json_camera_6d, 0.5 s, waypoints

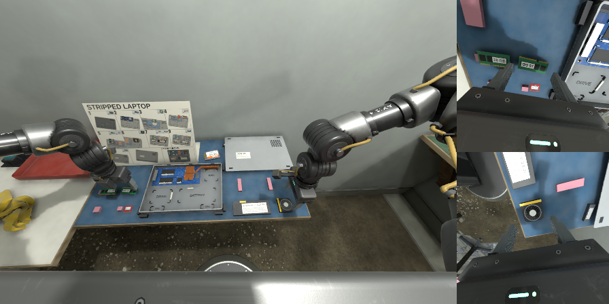R 232 165 584, 0 64 77, -5 -77 63, 68. L -426 142 649, 0 63 77, 100 3 -2, 78. Base. Head 0 50. Camera 643, 0 -64 -77
{"right": {"position": [0.232, 0.165, 0.584], "rotation": [-0.999, 0.036, -0.029, -0.046, -0.771, 0.635], "gripper": 0.068}, "left": {"position": [-0.426, 0.142, 0.649], "rotation": [0.039, -0.773, 0.634, 0.999, 0.032, -0.022], "gripper": 0.078}, "base": [0.000, 0.000, 0.000], "head": [0.002, 0.877]}

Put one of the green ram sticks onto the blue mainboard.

{"right": {"position": [0.232, 0.165, 0.584], "rotation": [-0.999, 0.036, -0.029, -0.046, -0.771, 0.635], "gripper": 0.068}, "left": {"position": [-0.426, 0.161, 0.673], "rotation": [0.039, -0.766, 0.641, 0.999, 0.027, -0.030], "gripper": 0.078}, "base": [0.000, 0.000, 0.000], "head": [0.002, 0.876]}
